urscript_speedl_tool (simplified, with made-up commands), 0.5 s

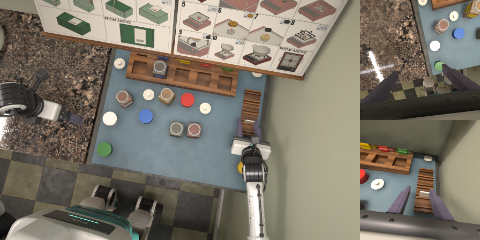R 272 1052 145, 13 69 71, 98 0 -18, 55. L -389 879 146, 0 100 0, 96 0 -26, 128. Base. Camera 1158, 1 99 15, 100 -1 0

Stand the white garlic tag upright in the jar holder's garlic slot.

right: speedl(in_tool([-0.026, 0.042, -0.016, 0.01, 0.00, 0.00]), a=5)
right: rq_move(146)
left: speedl(in_tool([0.000, 0.000, 0.000, 0.00, 0.00, 0.00]), a=5)
left: rq_move(0)
set_base([0.000, 0.000, 0.000])
